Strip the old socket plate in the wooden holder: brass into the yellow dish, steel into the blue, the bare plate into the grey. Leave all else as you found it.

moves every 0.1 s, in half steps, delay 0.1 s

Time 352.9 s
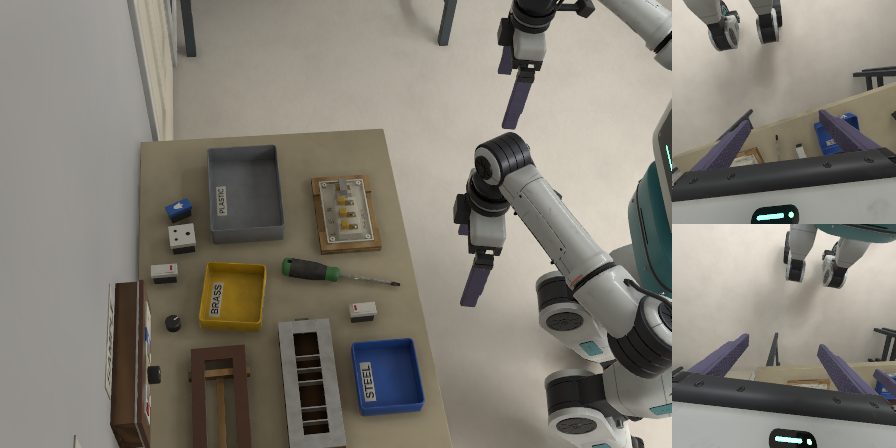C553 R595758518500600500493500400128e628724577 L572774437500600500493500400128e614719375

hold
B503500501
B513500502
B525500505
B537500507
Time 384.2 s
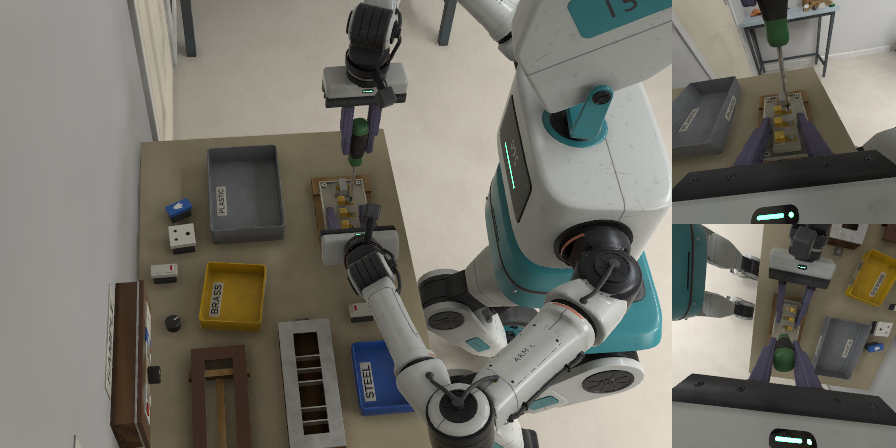C553 R527763489499600500404499474029e552706559 L525802485489551585599500512050e558750359

R500504500500408498500
R500502500500434498500
R500498500500464496500
R500494500500496496500
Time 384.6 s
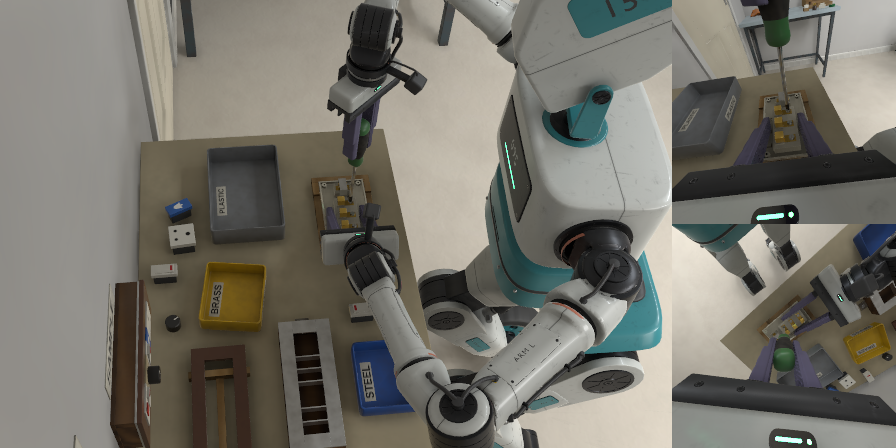C553 R527763489499600500437499423029e549711559 L525802485489551585599500512050e558750359

R500492500500548498500
R498496502500594500500e516472499
R498500500500612500500
R498500500500616500500
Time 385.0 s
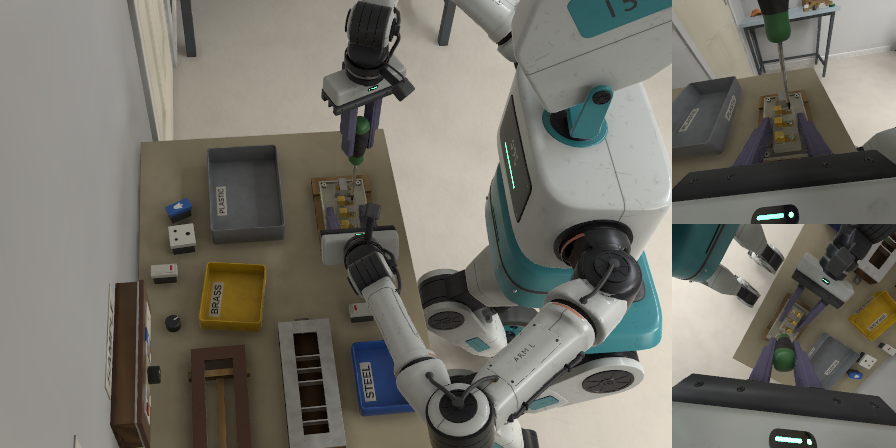C553 R527762489500600500409500459029e550708559 L525802485489551585599500512050e558750359

R498500500498616500500
R498500502498616502500e522468500
R498500502500616500500
R500500500500616500500
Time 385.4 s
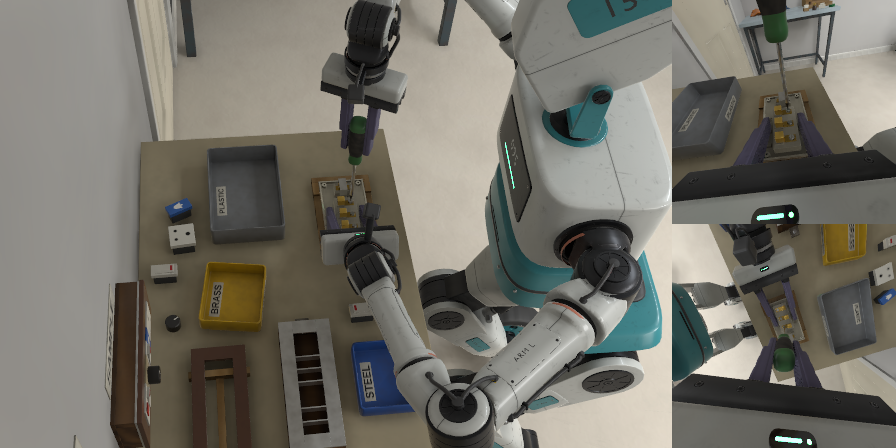C553 R527762489500600500411500546029e554702559 L525802485489551585599500512050e558750359

R498500500500616500500e525468492
R498500500500616500500
R500500500500616500500
R500500502500616500500e527466486
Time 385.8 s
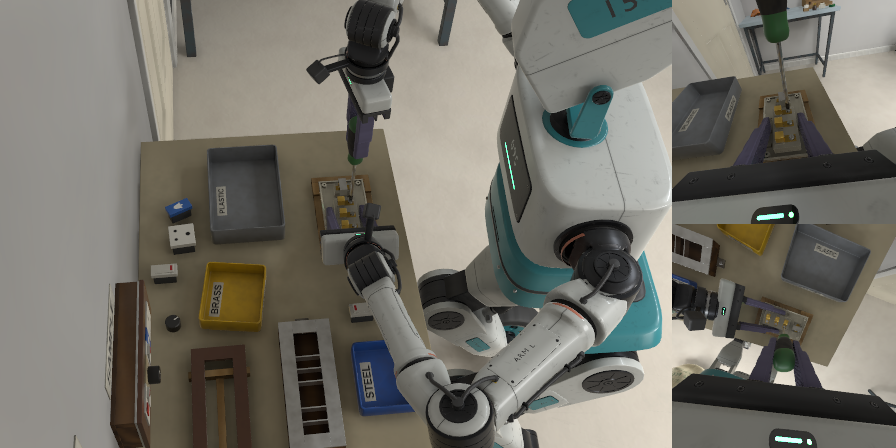C553 R527762489500600500481500598029e559695557 L525802485489551585599500512050e558750359

R500500502500616500500
R498500500500608500500
R498500500500566500500
R498500500500522500500
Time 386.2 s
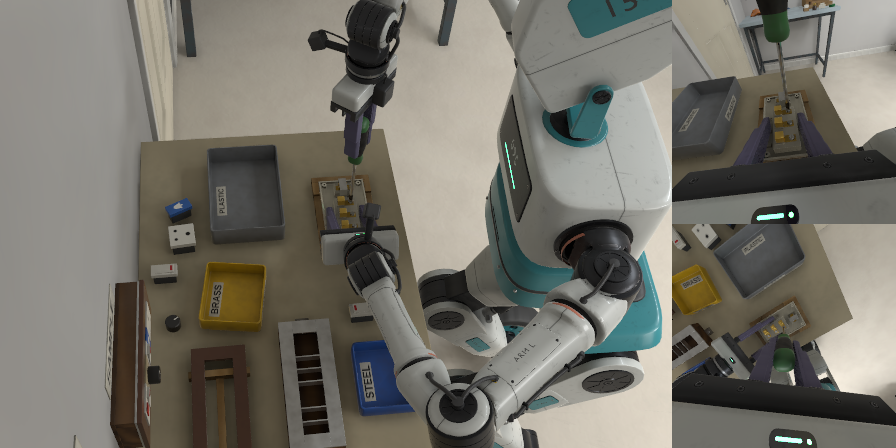C553 R527762489500600500558500581029e565688554 L525802485489551585599500512050e558750359

hold
hold
R500506500500512498500
R500512500500516498500
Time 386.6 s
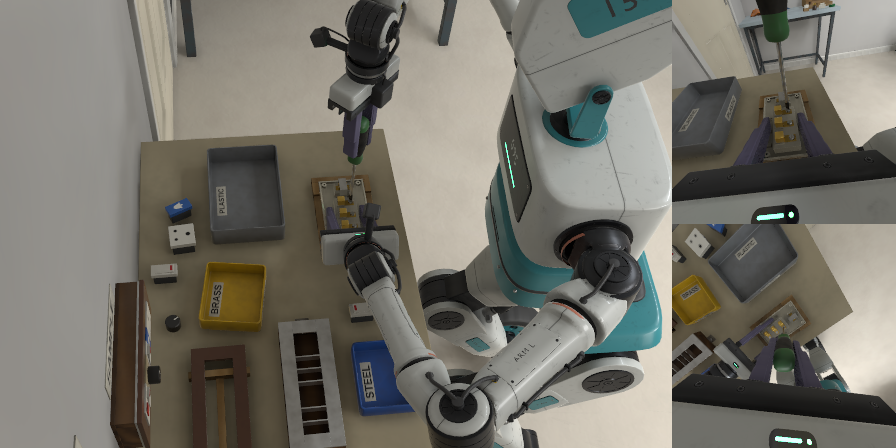C553 R527762489500600500563500578029e566688554 L525802485489551585599500512050e558750359

R500508500500480500500
R498508500500436500500
R498508500500406500500e479526514
R498508500500390500500e477530516
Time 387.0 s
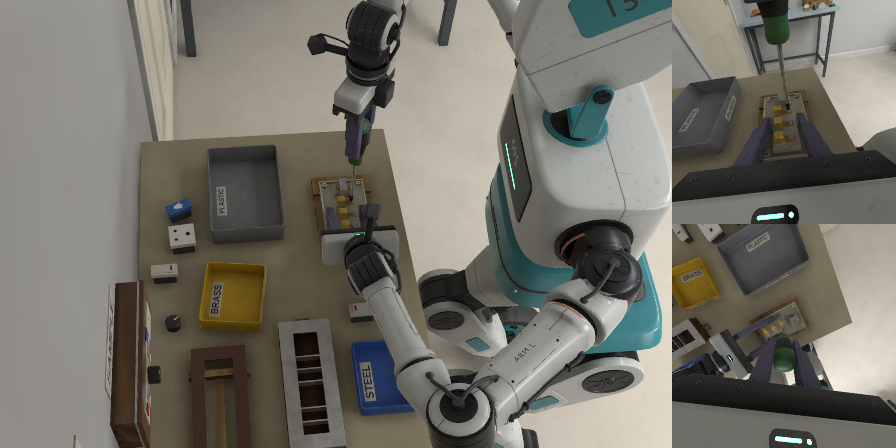C553 R527763489500600500540500592029e564689554 L525802485489551585599500512050e558750359

R498508500498382498500e472534518
R498508502498380498500e472536518
R498508500498382498500e475536516
R498508500498382498500e475536512
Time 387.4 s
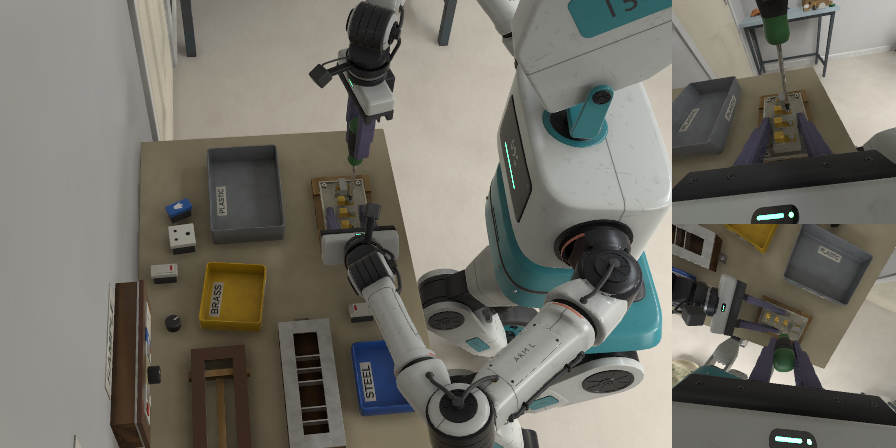C553 R527763489499600501454499589029e559695557 L525802485489551585599500512050e558750359

R498508500498380498500e475536512
R500508500498380498500e477536510
R500508500498382498500e479534508
R500508500500382498500e479534506
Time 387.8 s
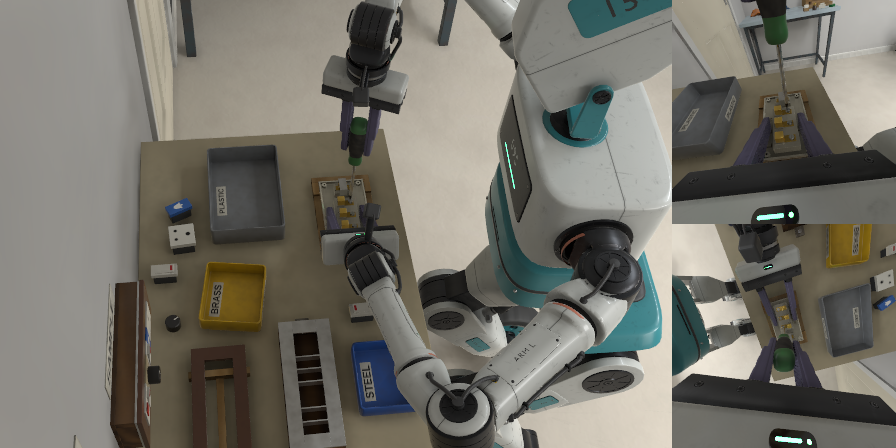C553 R527762489499600500402499519029e554702559 L525802485489551585599500512050e558750359

R500508500500382496500e480534504
R500508500500386496500e482532502
R500508500500406496500e484526501
R500506500500432496500
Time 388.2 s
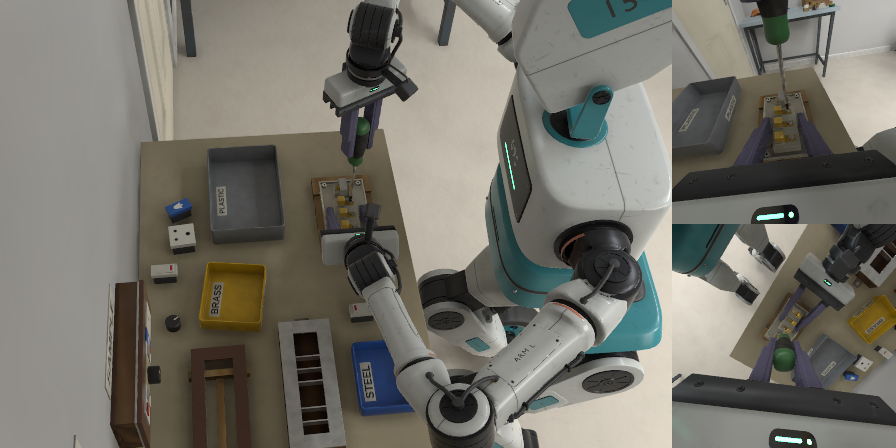C553 R527762489499600500421499439029e550708559 L525802485489551585599500512050e558750359

R500502500500462498500
R502498500500494498500
R500498502500548498500
R498498502500594498500
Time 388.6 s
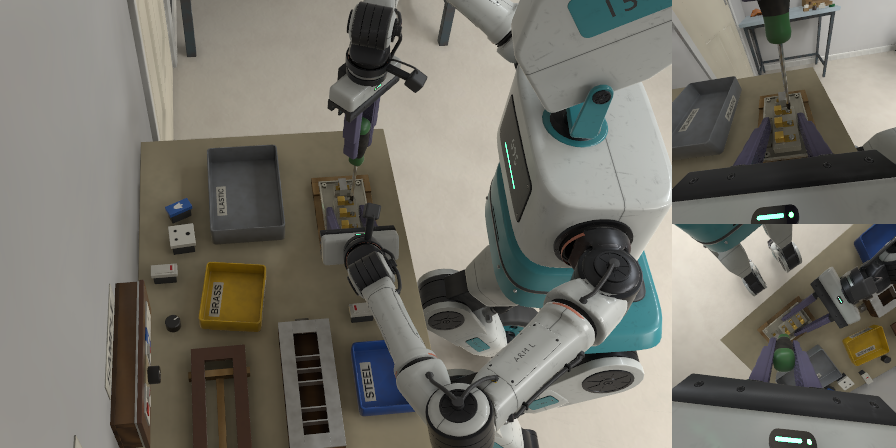C553 R528762489500600500432500427029e549710559 L525802485489551585599500512050e558750359

R498498500498612500500e518472502
R498500500498616500500
R500500500500616500500
R498500500500616500500e522468496
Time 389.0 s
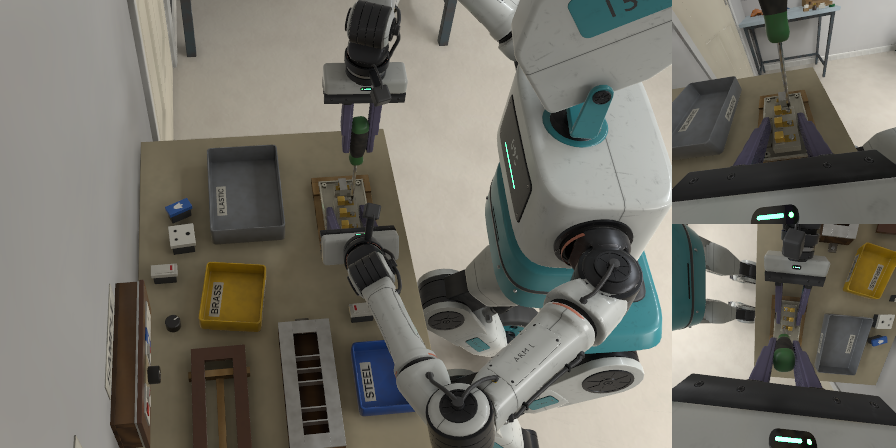C553 R527762489500600500400500504029e552705559 L525802485489551585599500512050e558750359

R498500500500616500500
R498500502500616500500
R498500502500616500500e523468492
R500500500500616500500
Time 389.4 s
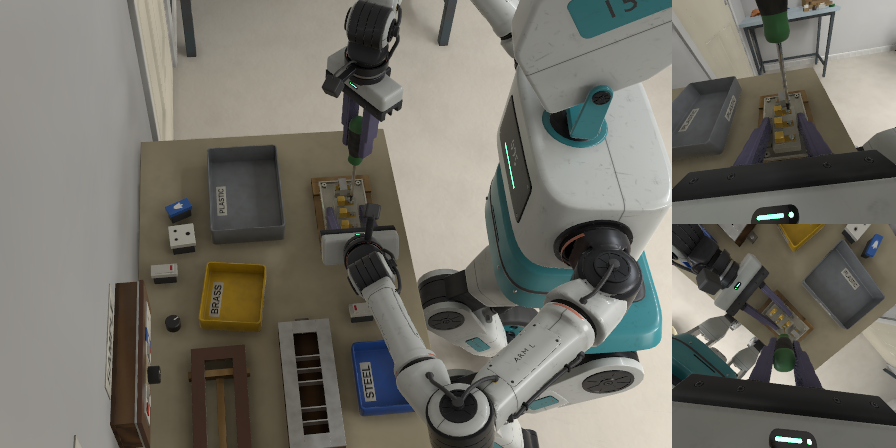C553 R527762489500600500441500580029e556699558 L525802485489551585599500512050e558750359

R500500500500616500500
R498500500500616500500e527466484
R498500500500616500500
R500500500500608500500
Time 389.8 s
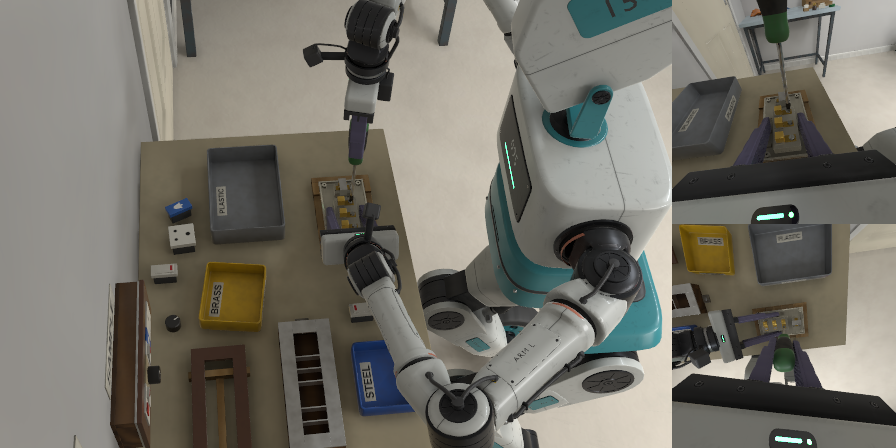C553 R527762489500600499526501597029e562692556 L525802485489551585599500512050e558750359

R500500500500566500500
R498500500502522500500
hold
hold
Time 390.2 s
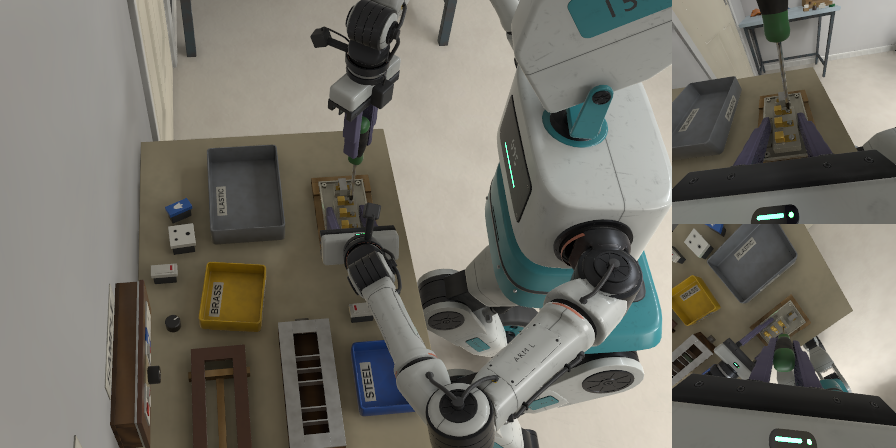C553 R527762489500600500562500578029e566688553 L525802485489551585599500512050e558750359

R498506502498512500500
R498510502498516500500
R500508500500480500500
R500504500502436500500
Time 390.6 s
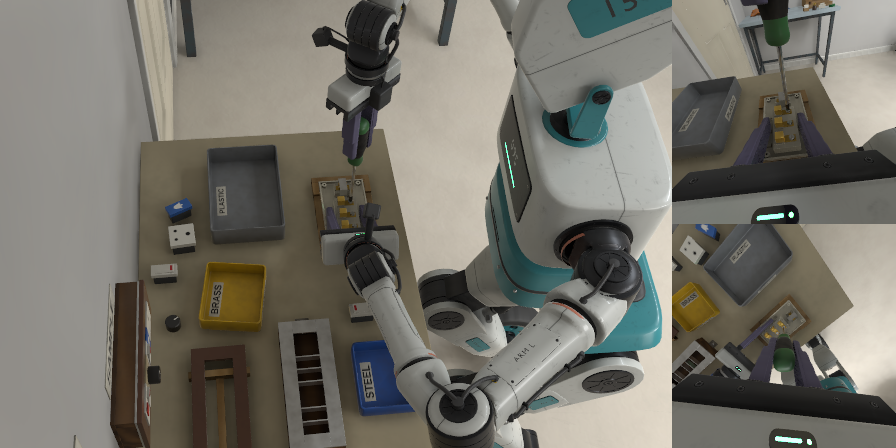C553 R527763489499600499566501575029e566687553 L525802485489551585599500512050e558750359

R498504502500406498500e477524514
R498504502500390498500
R498504502500384498500
R498504500500382500500
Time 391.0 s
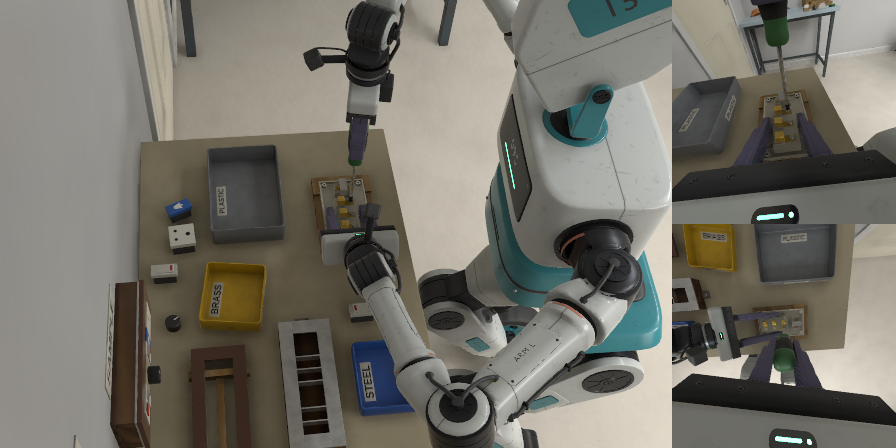C553 R527763489499600500498500600029e562692556 L525802485489551585599500512050e558750359

R498504502500382498500e477534512
R498504500500382498500
R498504500500382498500
R500504500498382498500e479530508
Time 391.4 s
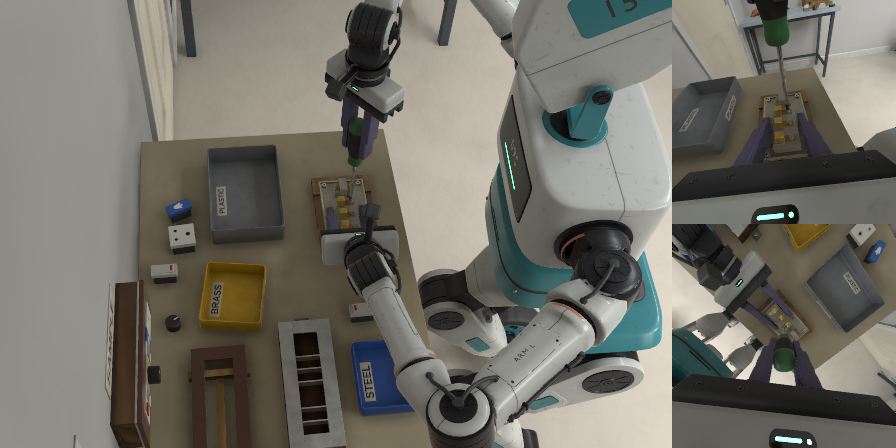C553 R527763489499600501421499561029e556699558 L525802485489551585599500512050e558750359

R500504502498382498500
R500504500500382498500
R500504500500382498500e482530502
R500504500500386498500
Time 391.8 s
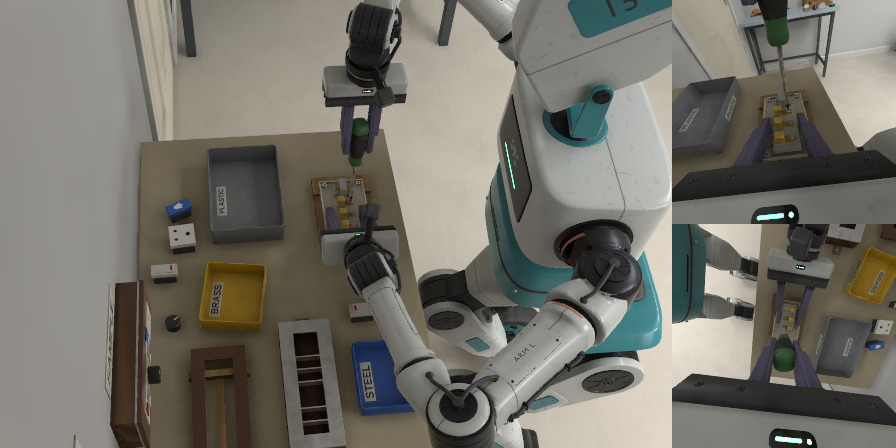C553 R527763489499600500403499476029e552706559 L525802485489551585599500512050e558750359

R500504500500406498500
R500502500500434498500
R500498500500464498500
R500494500500496498500
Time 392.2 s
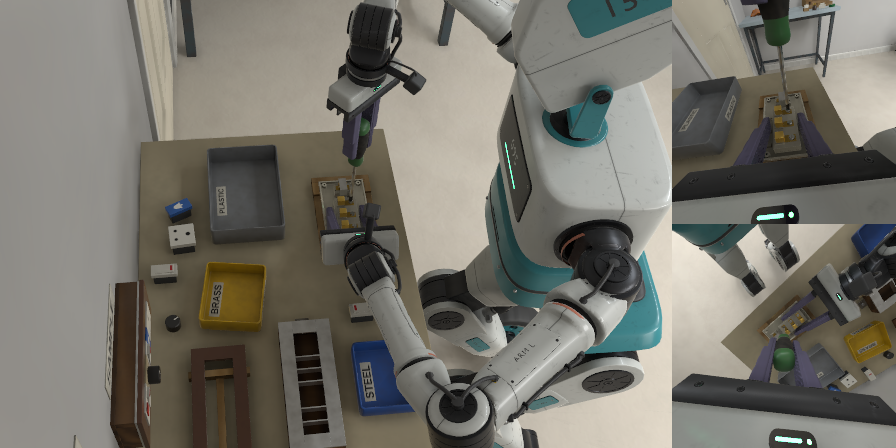C553 R527763489499600500435499424029e549711559 L525802485489551585599500512050e558750359

R500494500500548498500e510482499
R498496502500594498500
R498498500500612500500
R498500500500616500500e518472500
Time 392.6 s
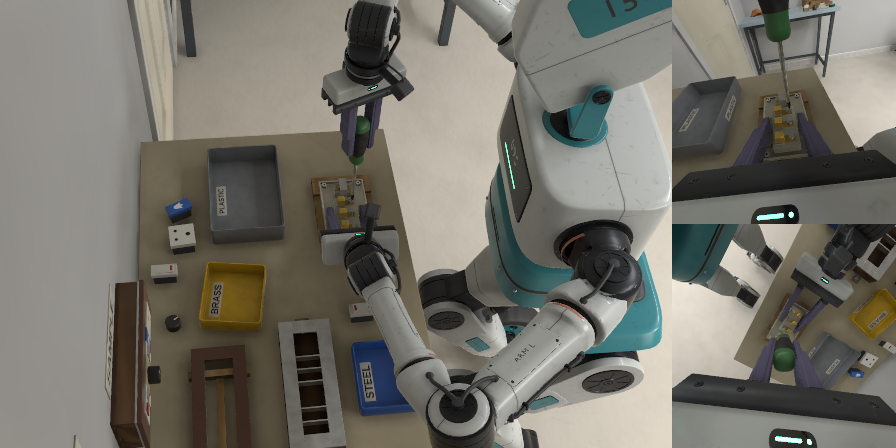C553 R527762489500600500408500461029e550708559 L525802485489551585599500512050e558750359

R498502500498616500500
R498500500498616500500
R498500502500616500500e522468496
R498500500502616500500
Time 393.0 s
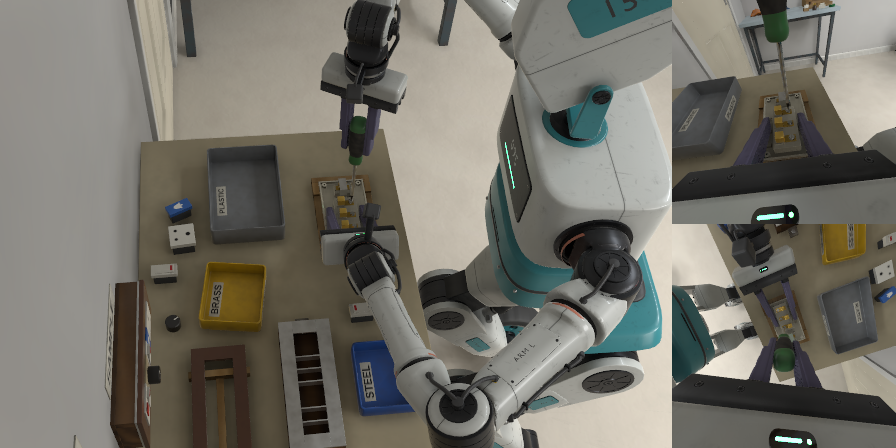C553 R527762489500600499412501548029e554702559 L525802485489551585599500512050e558750359

R500500500500616500500
R500500500500616500500e525468492
R498500502500616500500
R498500500500616500500
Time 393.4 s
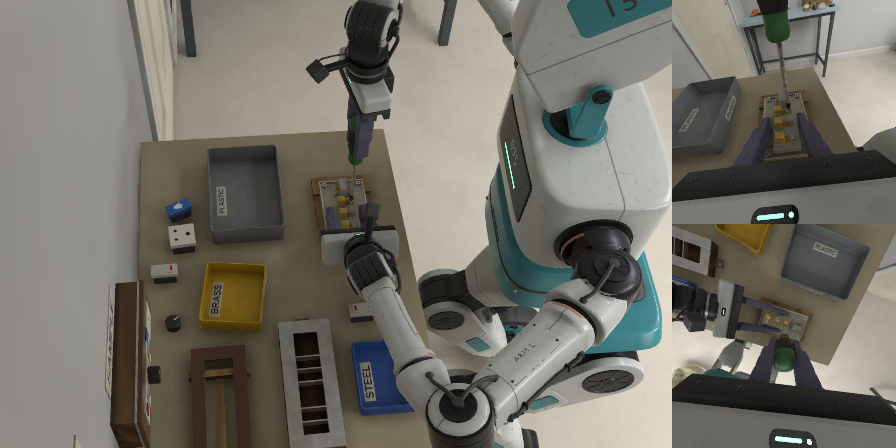C553 R527762489500600500482500598029e559695557 L525802485489551585599500512050e558750359

R500500500500616500500e530466482
R500500500502608500500
R498500500502566500500
R498500502500522500500
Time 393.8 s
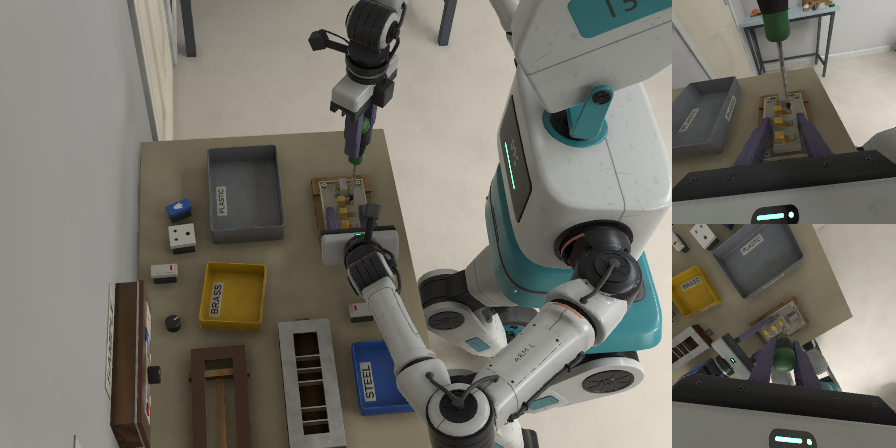C553 R527762489500600500560500580029e565688553 L525802485489551585599500512050e558750359

hold
hold
R498506500500510500500
R498510500500512500500
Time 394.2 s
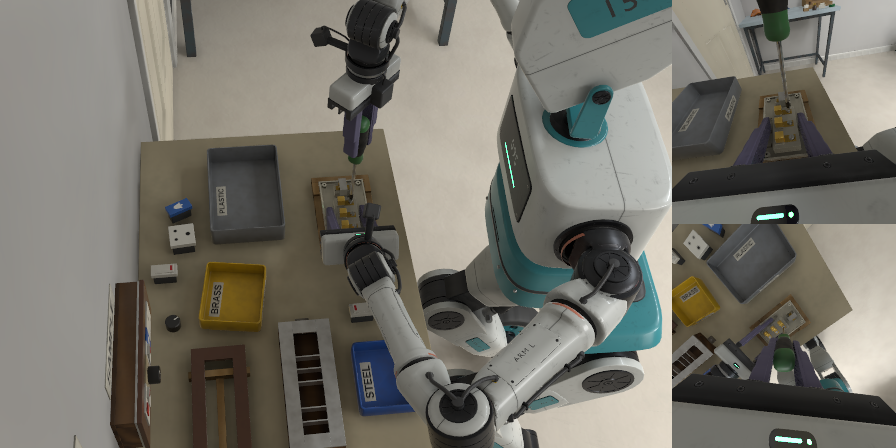C553 R527762489500600500564500577029e566687553 L525802485489551585599500512050e558750359

R498508500500478500500
R498508500500436500500
R498508500500406498500
R498508500500388498500e475532516
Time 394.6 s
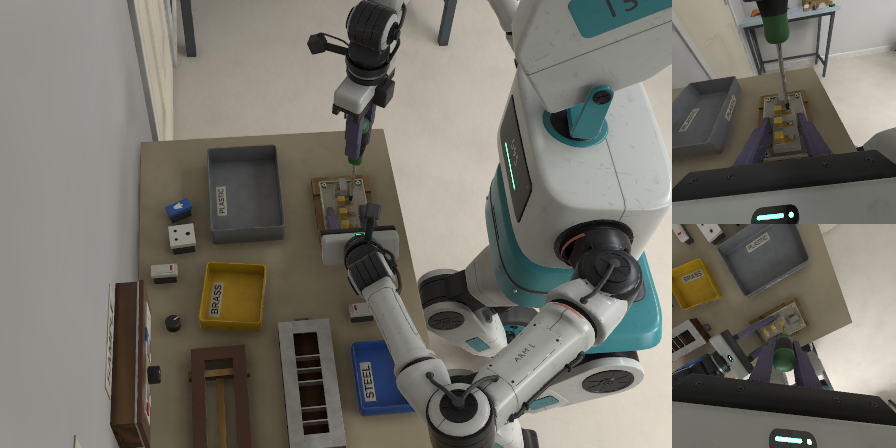C553 R527762489499600500540500592029e564689554 L525802485489551585599500512050e558750359

R498508500498382498500e476532518
R498508502498382498500e474534518
R498508500498382498500
R500508500498382498500
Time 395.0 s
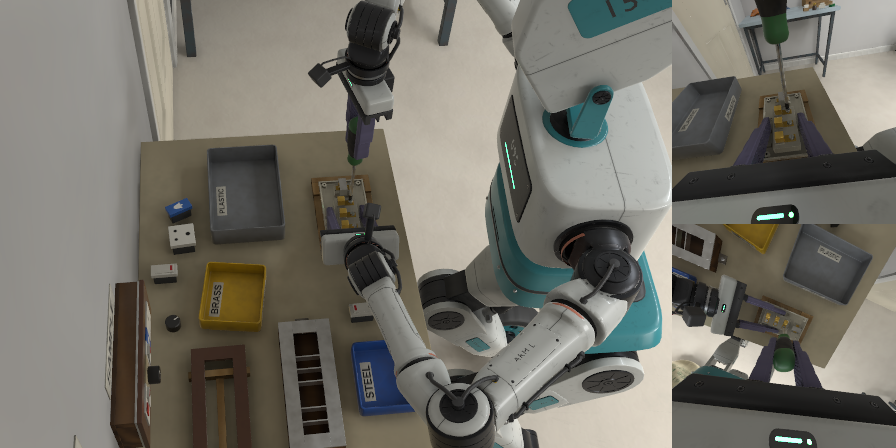C553 R527762489499600500455499589029e559695557 L525802485489551585599500512050e558750359

R500508500498382498500
R500508500498380498500e479532508
R500508500500380498500e481530506
R500508500500382498500e479532506
